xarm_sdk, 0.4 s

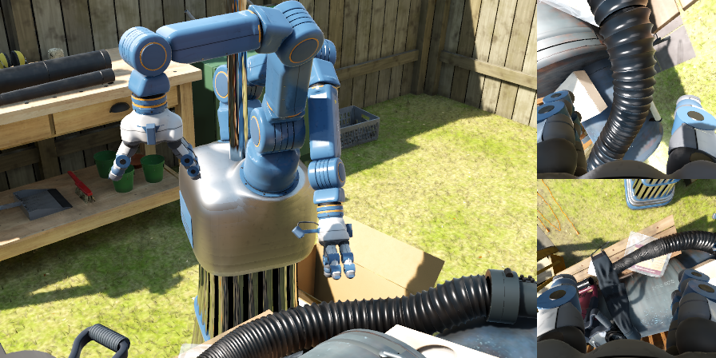R -300 -450 1304, 0 0 -100, 99 -17 0, 115, tips 0 -72 116, 15 70 117, -15 70 117. L 78 -450 989, -11 -58 -81, 15 80 -59, 115, tips 0 72 116, 15 -71 117, -15 -71 117. Camera -413 -1443 1805, 28 84 -47, 95 -31 1
right.set_servo_cartesian([-300.0, -449.7, 1303.6, -179.9, 0.0, 80.2])
right.set_gripper_position(850)
right.move_thumb(0.0, -71.7, 115.7)
right.move_index(15.3, 70.5, 117.4)
right.move_middle(-15.3, 70.5, 117.4)
left.set_servo_cartesian([78.2, -449.5, 988.7, -144.1, 0.1, 169.6])
left.set_gripper_position(850)
left.move_thumb(0.0, 72.0, 115.6)
left.move_index(15.2, -70.7, 117.3)
left.move_middle(-15.2, -70.7, 117.3)

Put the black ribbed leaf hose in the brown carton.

right.set_servo_cartesian([-300.5, -449.7, 1303.5, -179.9, 0.0, 80.2])
left.set_servo_cartesian([76.4, -459.5, 966.5, -144.1, 0.0, 169.7])
